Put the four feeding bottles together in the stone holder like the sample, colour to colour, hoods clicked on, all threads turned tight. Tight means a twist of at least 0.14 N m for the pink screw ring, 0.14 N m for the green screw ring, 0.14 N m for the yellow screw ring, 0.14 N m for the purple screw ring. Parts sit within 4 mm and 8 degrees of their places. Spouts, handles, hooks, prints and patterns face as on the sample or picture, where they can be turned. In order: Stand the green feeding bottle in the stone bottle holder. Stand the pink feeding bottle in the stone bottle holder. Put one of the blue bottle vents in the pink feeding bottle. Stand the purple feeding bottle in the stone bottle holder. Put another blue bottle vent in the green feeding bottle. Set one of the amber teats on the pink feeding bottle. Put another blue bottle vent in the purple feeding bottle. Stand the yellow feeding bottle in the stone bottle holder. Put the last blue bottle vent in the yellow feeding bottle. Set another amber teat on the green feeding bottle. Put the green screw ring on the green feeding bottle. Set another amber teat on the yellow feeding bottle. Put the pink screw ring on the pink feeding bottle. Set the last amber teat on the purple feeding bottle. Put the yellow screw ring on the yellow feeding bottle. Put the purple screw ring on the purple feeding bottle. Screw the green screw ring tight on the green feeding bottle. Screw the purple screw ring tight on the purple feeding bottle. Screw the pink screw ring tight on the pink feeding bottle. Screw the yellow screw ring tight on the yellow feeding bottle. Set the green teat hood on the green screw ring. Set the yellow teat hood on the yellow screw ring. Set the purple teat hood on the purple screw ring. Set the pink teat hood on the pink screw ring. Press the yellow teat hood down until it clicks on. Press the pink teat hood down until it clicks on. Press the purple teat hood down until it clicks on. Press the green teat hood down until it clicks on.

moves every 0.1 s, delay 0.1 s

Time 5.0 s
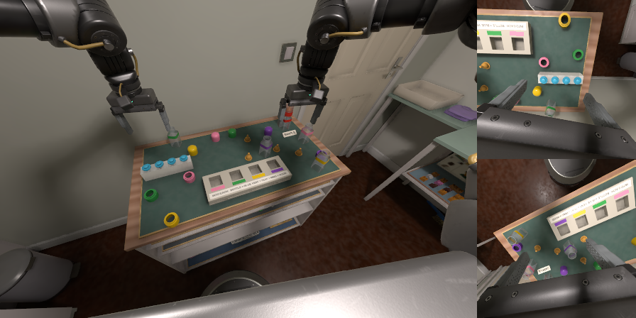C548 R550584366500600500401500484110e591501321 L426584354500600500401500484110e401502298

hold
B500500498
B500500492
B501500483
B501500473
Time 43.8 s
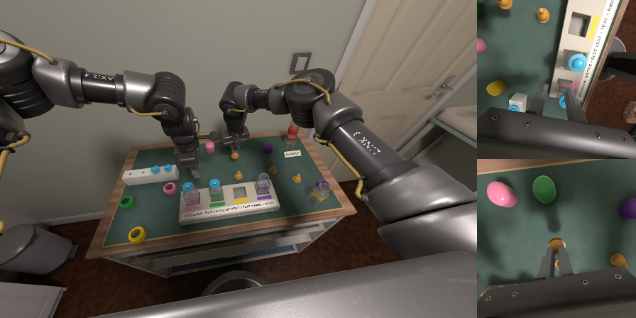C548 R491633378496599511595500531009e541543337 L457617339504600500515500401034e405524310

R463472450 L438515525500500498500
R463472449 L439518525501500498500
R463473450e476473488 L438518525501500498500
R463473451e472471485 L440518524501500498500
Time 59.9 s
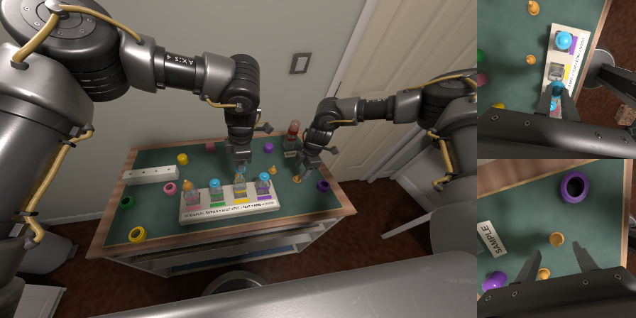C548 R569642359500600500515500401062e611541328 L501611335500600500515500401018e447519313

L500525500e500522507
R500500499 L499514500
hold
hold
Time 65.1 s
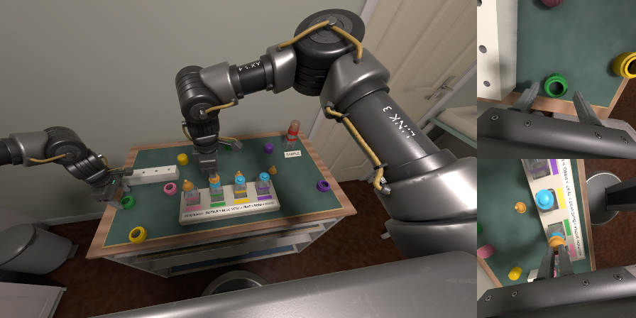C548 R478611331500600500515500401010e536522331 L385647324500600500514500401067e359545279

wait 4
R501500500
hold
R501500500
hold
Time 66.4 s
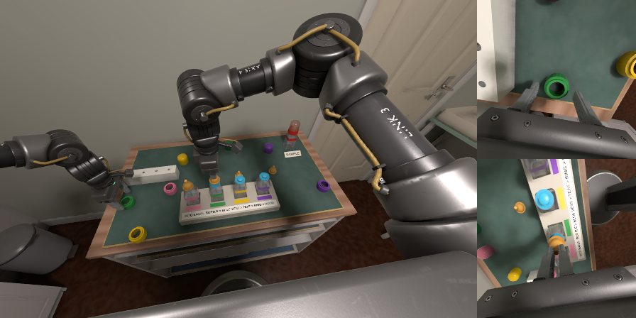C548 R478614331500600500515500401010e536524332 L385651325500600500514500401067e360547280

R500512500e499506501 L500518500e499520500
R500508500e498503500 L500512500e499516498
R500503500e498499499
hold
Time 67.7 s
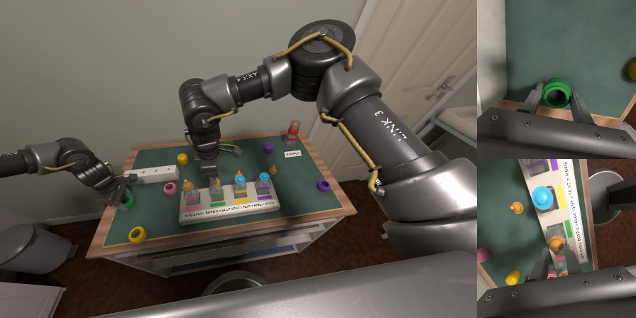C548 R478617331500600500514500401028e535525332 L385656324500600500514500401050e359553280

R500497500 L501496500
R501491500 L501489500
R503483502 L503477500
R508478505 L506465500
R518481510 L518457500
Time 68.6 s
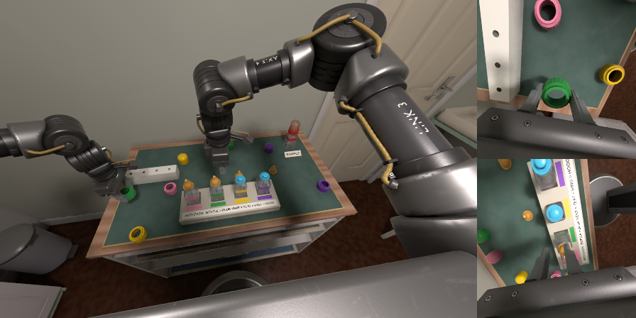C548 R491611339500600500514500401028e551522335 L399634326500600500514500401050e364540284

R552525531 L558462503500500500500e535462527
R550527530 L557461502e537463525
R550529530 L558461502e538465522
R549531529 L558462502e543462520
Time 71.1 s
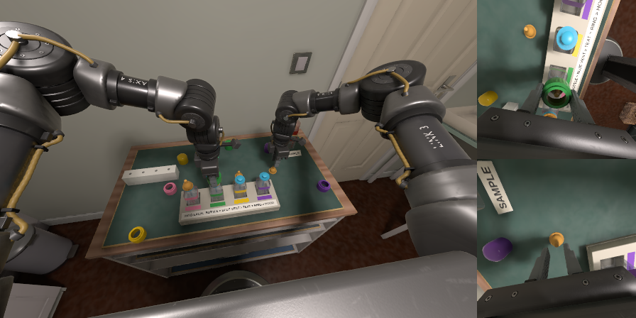C548 R542643371500600500514500401028e583542338 L478618331500600500515500401050e424524315

R500517500e496510502 L499517499
R500518500e497512502 L499518500
R500515500 L500514501
R500510499 L500510500
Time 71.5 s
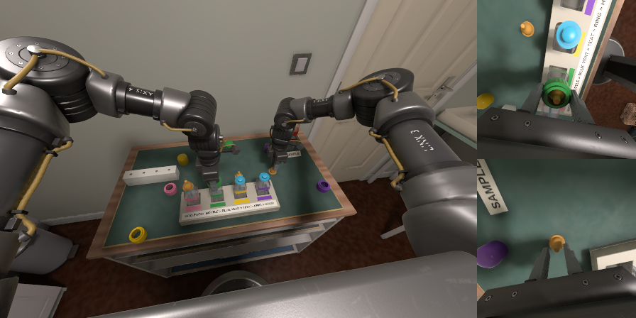C548 R542650371500600500514500401028e582547339 L478626331500600500515500401050e425530316

R500505500
hold
hold
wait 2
L500500500
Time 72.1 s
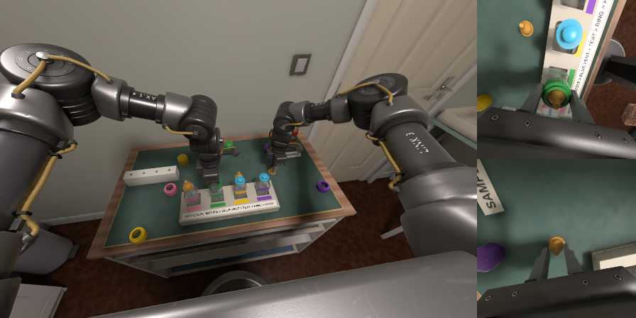C548 R542652371500600500514500401028e582548339 L478627331500600500515500401050e425530317

hold
hold
hold
R500499500500500500480 L500500500500500500517
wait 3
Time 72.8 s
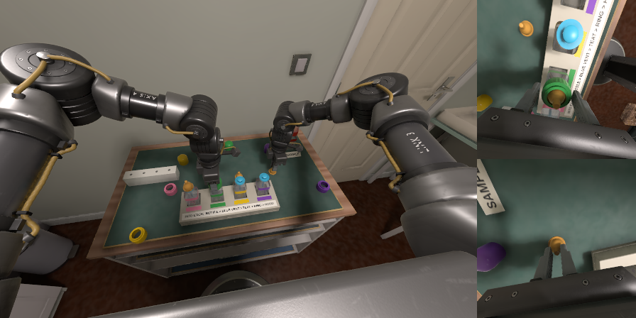C548 R542651371500600500514500401010e582548339 L478627331500600500515500401067e425530317

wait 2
R500500499500499500497
R499495499 L500495499
R498488498 L499489499
R492475494 L497477500500498500500
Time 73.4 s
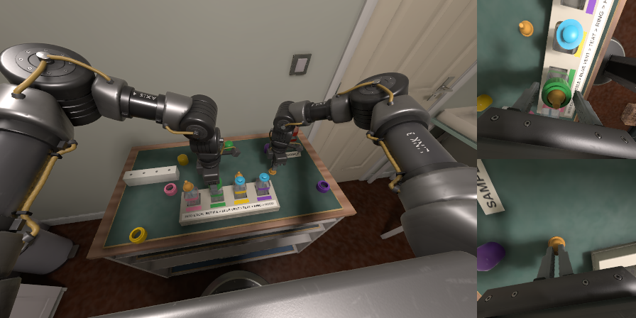C548 R541650371500600500515500401009e582547339 L478626331500600500514500401067e425529316

R486464487 L493468501500495500500
R476454480 L483467503500486500500
R470451474 L469475506500475500500
R466450472e488465496 L454483510500462500500e461488487
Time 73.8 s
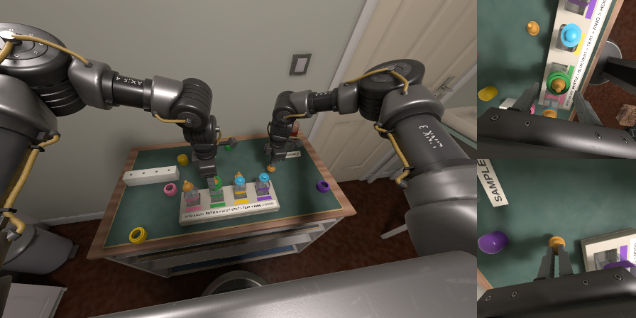C548 R535636365500600500515500401009e581537338 L474615332500600500526500403067e418522313

R465450471e485464495 L443487513500453500500e456486483
R464453469e481466495 L441492513500451500500e454491482
R461458465e477471495 L444498512500453500500e458501485
R459471463e471479497 L452512510500459500500e465513490
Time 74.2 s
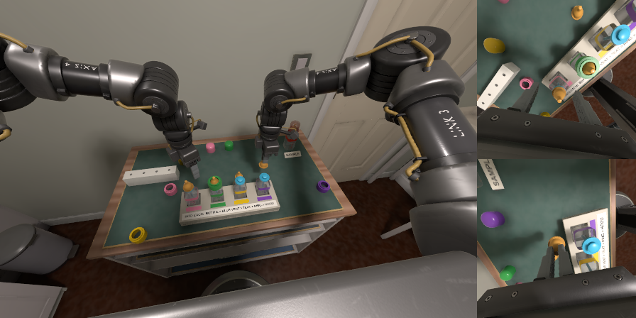C548 R522618354500600500515500401009e575524336 L453610336500600500576500435067e401519307

R457483463 L459527509500465500500
R461495467 L465542508500471500500
R467500473 L468552508500473500500
R477502480 L470556507500475500500
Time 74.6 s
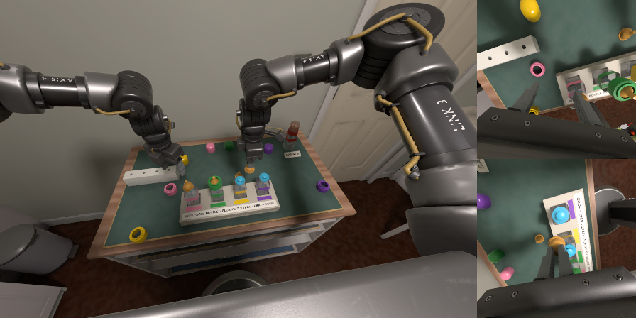C548 R507612340501600500515500401009e563521335 L438622339500600500597500475067e391531306

R485501487 L473554506500477500500
R493501493 L477545505500480501500
L482537504500484501500
L487526503501489500500
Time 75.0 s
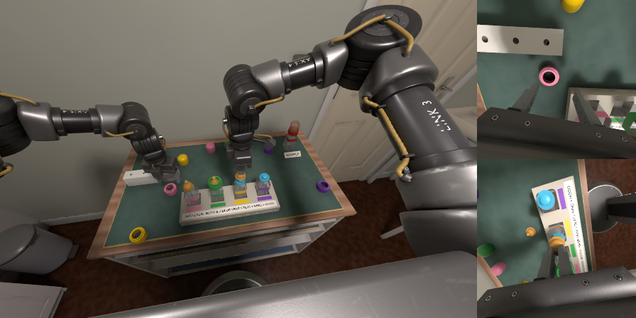C548 R502612335500600500514500401009e559521335 L428641341500600499600500505067e387545306

L491517501501493500500
L496508501501496500500
R500500499
L500500500
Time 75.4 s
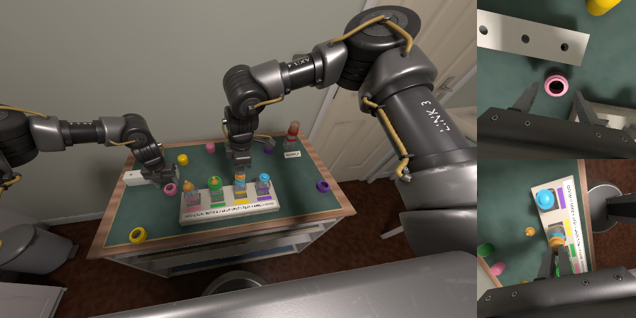C548 R502612335500600500515500401009e559521335 L424648342500600500599500515067e386548305

hold
hold
R500504500 L500506500
R499508500 L500512500
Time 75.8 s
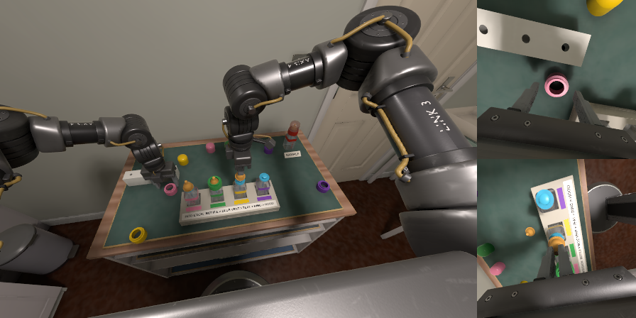C548 R502612335500600500515500401009e559522335 L424648342500600500599500514067e386549305

R499513500 L501519500
R500514500 L501521500
R500512500 L500518500
R500508500 L500512500
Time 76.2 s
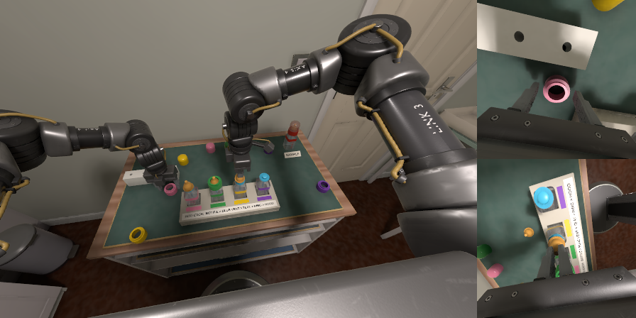C548 R501617335500600500515500401009e558525336 L424655342500600500599500514067e387554306

L500505500500500500500
hold
hold
R501501500
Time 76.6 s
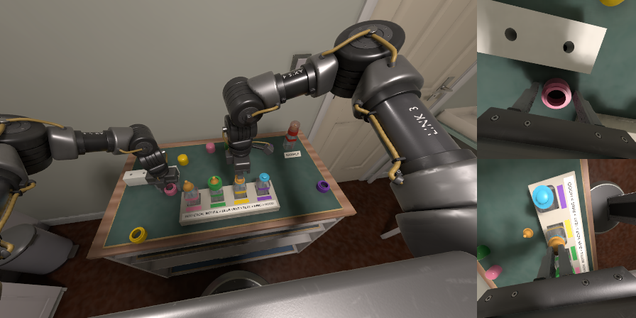C548 R501618335500600500515500401009e558526336 L424657342500600500599500514067e387555306

hold
R501501500500500500519 L500500500500500500478
hold
L500500500
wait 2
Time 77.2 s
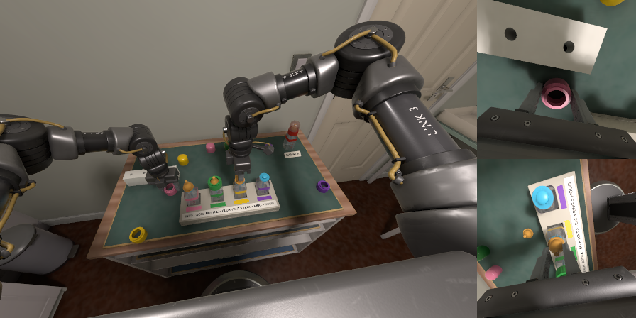C548 R502619335500600500515500401028e558526337 L424657342500600500599500514050e387555306

hold
R500496500 L500496500
R500489500 L500489500
R500482503 L502474499
R499477510e501481494 L505457497
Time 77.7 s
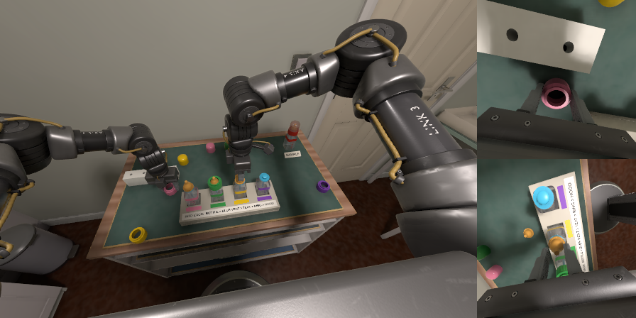C548 R501616335500600500515500401028e558524336 L424654342500600500599500514050e386552305

R499483520 L513444494
R499496530 L521438489
R500518534 L528438486e511452499
R499538536 L531437484e514446497
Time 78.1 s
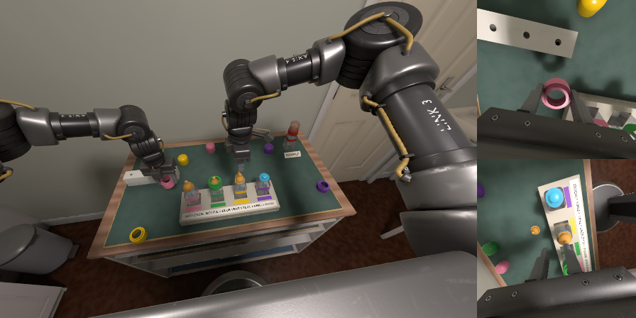C548 R501612344500600500515500401028e557522336 L430634339500600501599500514050e387537305

R500552533 L533438483e519448497
R499557530 L534440482e522448494
R499552525 L536450481e525454495
R499545521 L537464480e525466498
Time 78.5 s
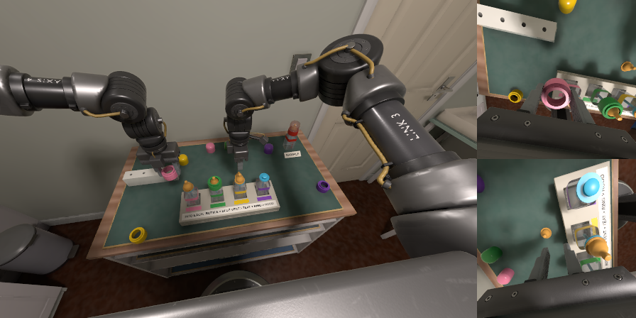C548 R500631356500600499515499401028e552537338 L442610333500600501599500514050e394517302

R500534516 L533486482e522486504
R500523511 L525508487
R499514507 L515525492
L506535497
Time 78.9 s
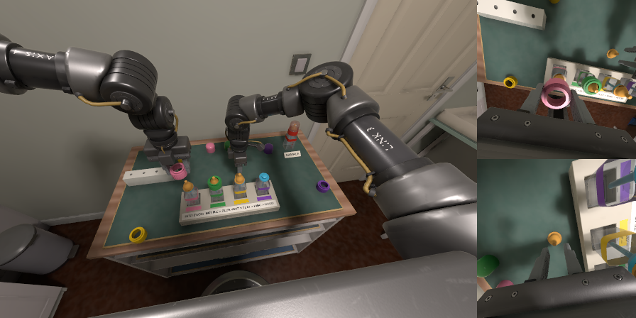C548 R500642362500600500515500401028e549544339 L454607327499600500599501514050e401516305

L501534499
L500527500
L500515500
hold
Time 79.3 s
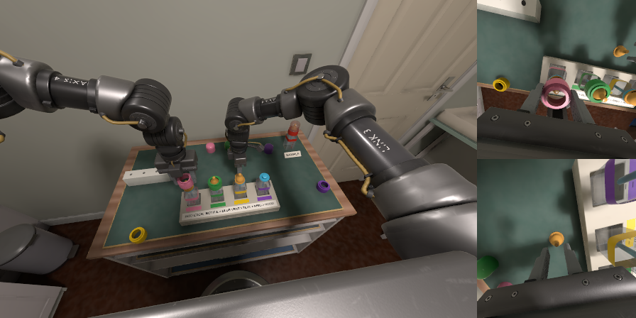C548 R500643362500600500515500401028e549545339 L455618327500600500599500514050e402524309

hold
hold
R500505499 L500505500
R500511499 L500511500
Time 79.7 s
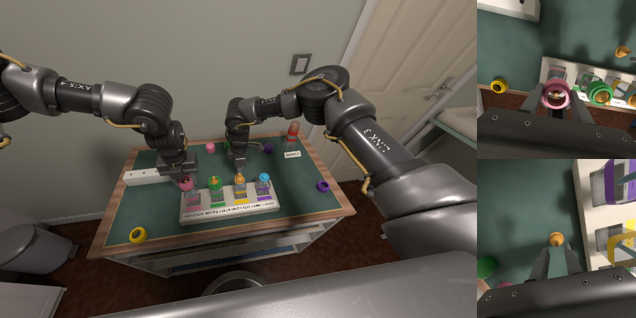C548 R500644362500600500515500401028e549545339 L455619327500600500599500514050e402524309

R500517500 L500517500
R500518501 L500518500
R500515500 L500515499
R500510500 L500509499
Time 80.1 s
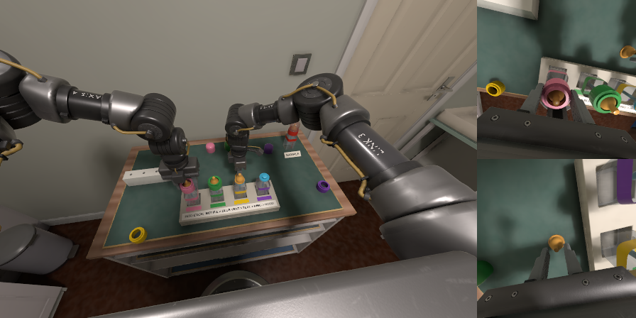C548 R500650362500600500515500401028e548550339 L455626326500600500599500514050e402529310

L500504499
hold
hold
hold
R500500500 L500500500
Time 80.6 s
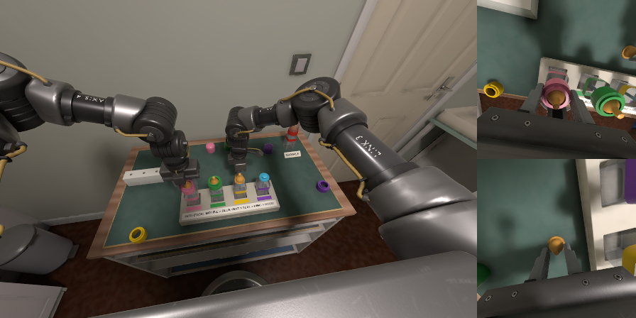C548 R500651362500600500515500401028e548551339 L454627327500600500599500514050e402530311

hold
hold
hold
R500500500500501500479 L500500500500500500517
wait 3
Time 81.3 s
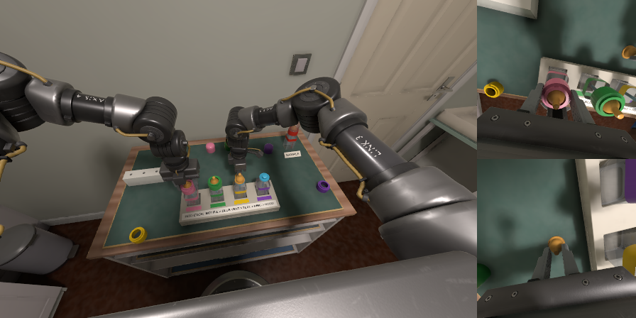C548 R500651362500600500514500401010e548551339 L454627327500600500599500514061e402530311

R500499499
R501494499 L500495500
R501488499 L500488499
R505475496 L498475498
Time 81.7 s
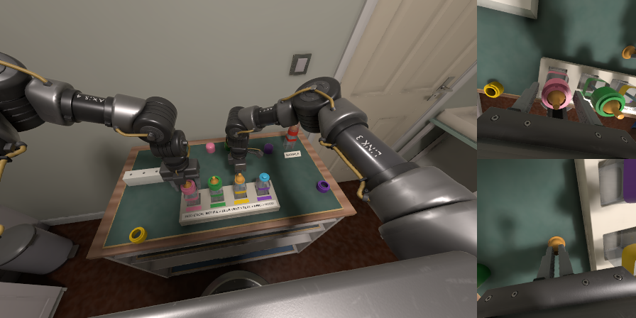C548 R500650362500600500514500401010e548549339 L454626327500600500599500514067e402528310

R510463490 L495464495
R517452484 L485463489
R522448478e534459497 L475471481
R525446476e537457494 L465491475
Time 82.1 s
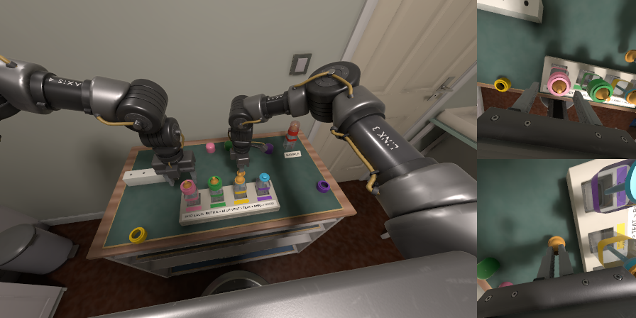C548 R505636358500600500514500401010e558537339 L451613324500600500599500514067e396520304

R525446475500500500500e536458491 L460510472
R526451475 L457528470
R527461474 L457539470
R527476474 L458545470e461533482
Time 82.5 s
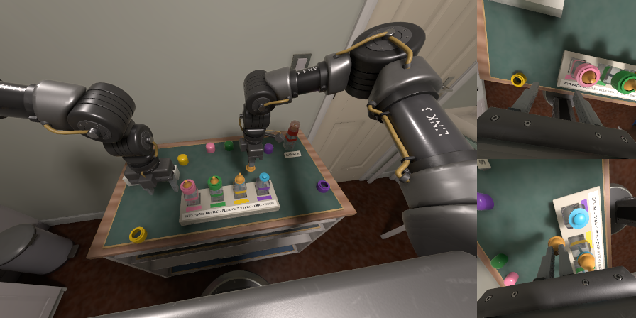C548 R515616349500600501514501401010e572523336 L436618313500600500599500514067e380526297

R526489476 L458546470e462534479
R521498480 L459545471
R514501487 L460542472
R506502493 L466537476
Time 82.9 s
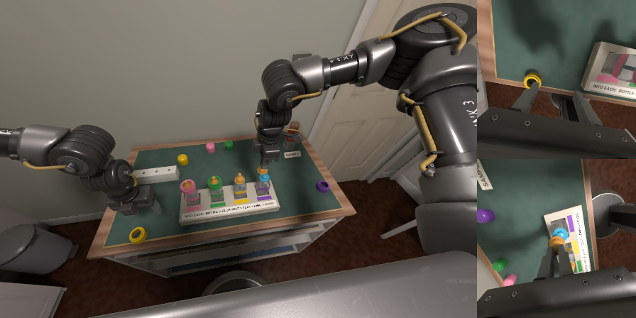C548 R524612340500600501514501401010e581521334 L420636301500600500599500514067e366540287

R502501497 L471530480
L480521486
L487513491
L495506496
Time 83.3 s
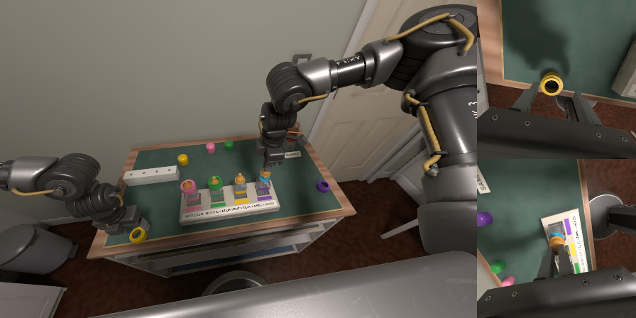C548 R525612339500600500514500401010e582521334 L410646294500600500599500514067e359548279

L498503498
hold
hold
hold
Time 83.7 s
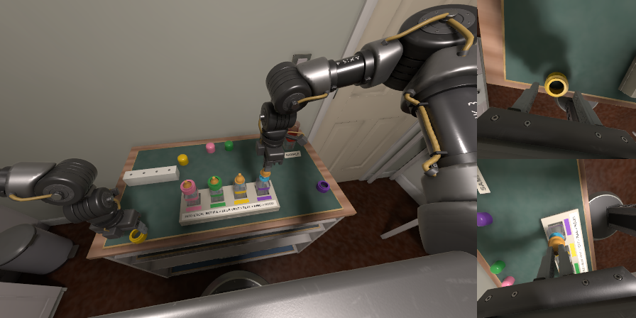C548 R525612339500600500514500401010e582521334 L409648293500600500599500514067e358548278

R500504500 L500506500
R500509500 L500513501
R500513500 L500519500
R500514500 L500521501
R500512500 L500518500
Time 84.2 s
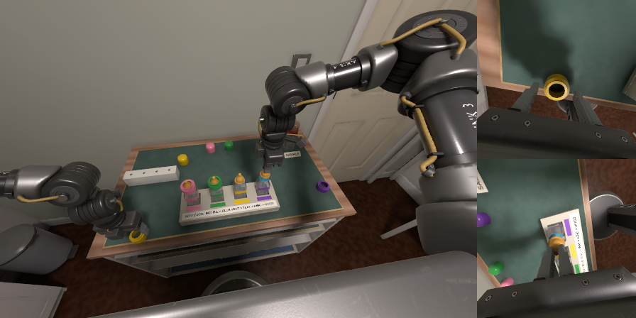C548 R525616339500600500514500401010e581524335 L409653293500600500599500514067e359553279

R500508500 L500512500
R500504500
hold
hold
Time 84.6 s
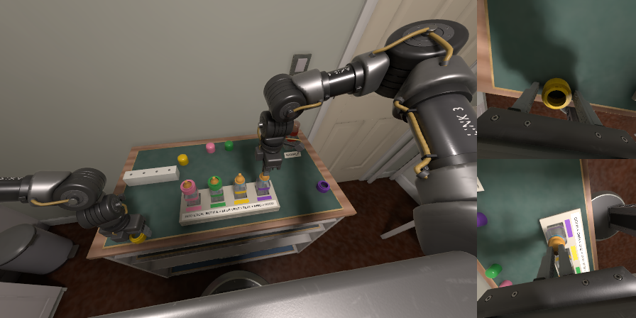C548 R525619339500600500514500401010e581526335 L409657294500600500599500514067e359556279

R501500500500500500540 L500500500500500500478
R501500500500500500540
R501500500500500500540
R500500500500500500540
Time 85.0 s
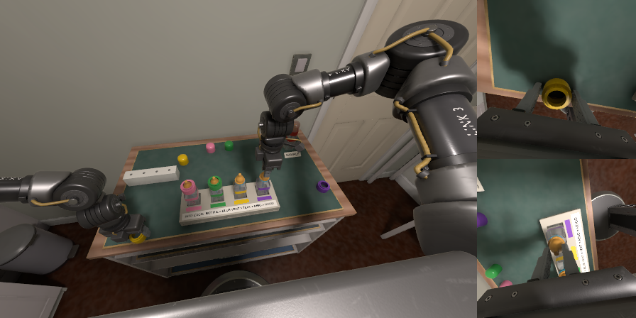C548 R525619339500600500514500401037e581526335 L409657293500600500599500514050e359556279

R500500500500500500530
hold
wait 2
R501500500500499500500 L500499499
R507501500500494500500 L500493499
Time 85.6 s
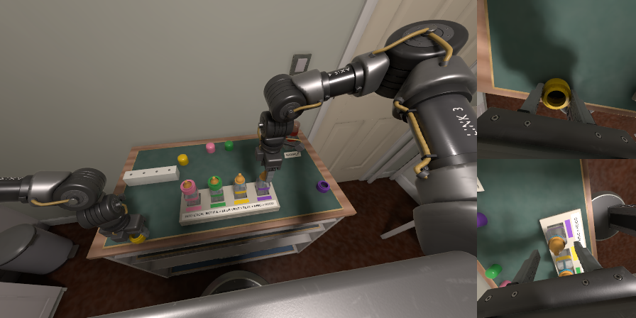C548 R525619339500600500514500401067e581526335 L409657293500600500599500514050e359556279

R515502501500487500500 L501485500
R531507503500474500500e526501494 L505472500
R545513505500462500500e538503490 L512464499
R556520506500453500500 L526463499
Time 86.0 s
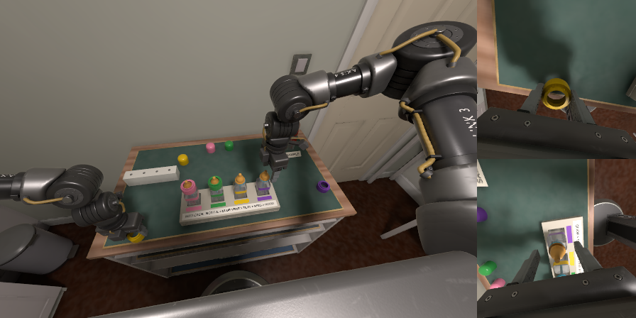C548 R533620340500600500537500407067e590526333 L410650293500600500599500514050e360549280

R562525507500448500500 L541468499
R564528507500447500500 L554472501
R564529508500446500500e548518480 L561474503
R563528507500446500500e548522477 L563474506
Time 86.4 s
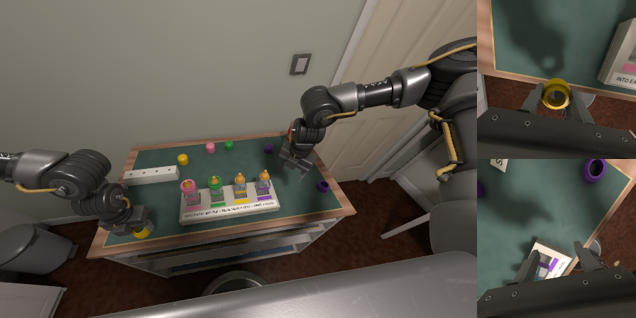C548 R556630343500600500587500451067e610532327 L426637294500600500599500514050e375540296

R563527506500445500500e545525475 L562474508
R562527506500446500500e544530473 L562474513
R559525506501449500500e536525474 L561473516
R551522506501456500500e530523476 L560473521
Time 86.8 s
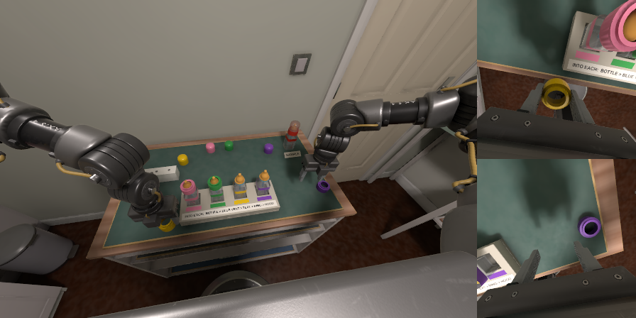C548 R579641347499600499598501519067e626543318 L450628298499600500599501514050e400530310

R541518504501464500500e521518481 L558473524
R527512503501475500500 L555473528
R516507502501484499500 L553473532
R507503501500492499500 L552473536e544482501
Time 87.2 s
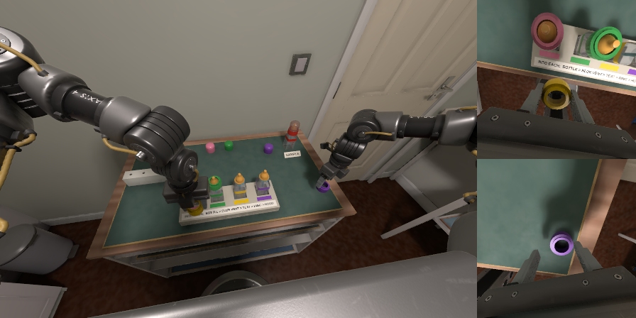C548 R594647348499600500581501559067e633547312 L471617308499600500599501514050e419521313

L550474538e544483499
L547475540e542484497
L543478540
L535483536
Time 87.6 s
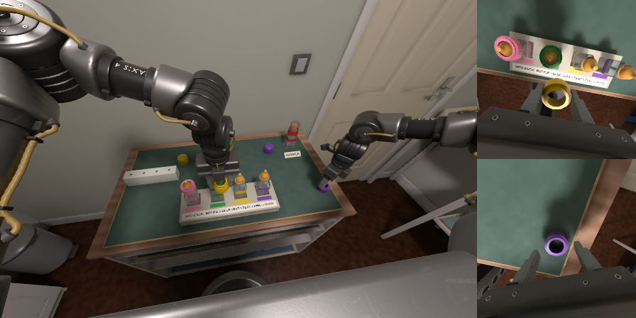C548 R595647348500600500578500562067e633547312 L491607323500600499599500514050e436515312

L527491531
L517506522
L510521514
L504533507
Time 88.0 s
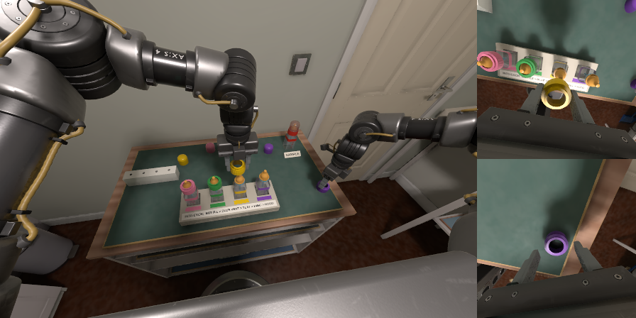C548 R595647348500600500578500562067e633547312 L500606334500600499599500514050e446518313

L501535503
R500500500 L500529501
L500519500
L500509499
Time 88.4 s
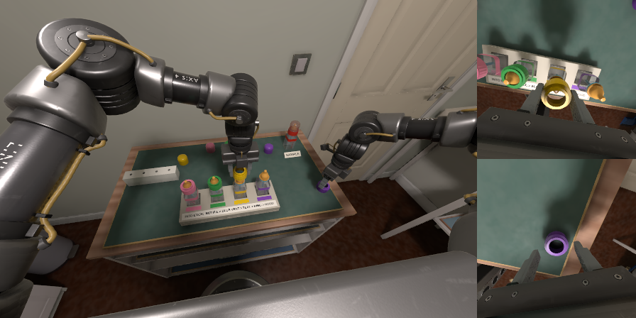C548 R595647348500600500578500562067e633547312 L501618335500600500599500514050e447525315

hold
hold
hold
R500506500 L499505500
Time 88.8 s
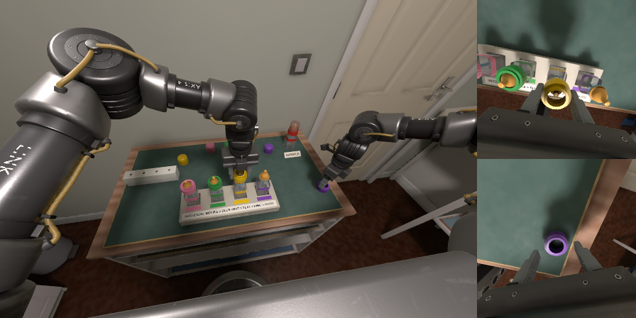C548 R595647348500600500578500562067e633547312 L501619335500600500599500514050e447526316

R499513500 L500511500
R500519500 L500517499
R499521501 L500518500
R500518500 L499515500
